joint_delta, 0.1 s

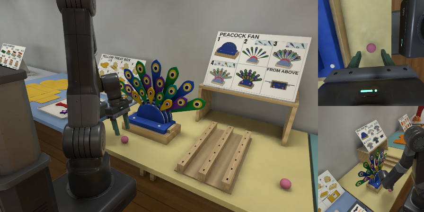R joints -38 20 124 -15 45 140, 321 74 66, -1 -24 -97, -100 0 1, 60. Torso joints 356. Base. Camera -319 -504 557, 79 47 -40, 53 -85 3

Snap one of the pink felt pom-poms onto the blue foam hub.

R502504504497491502500 B500500500
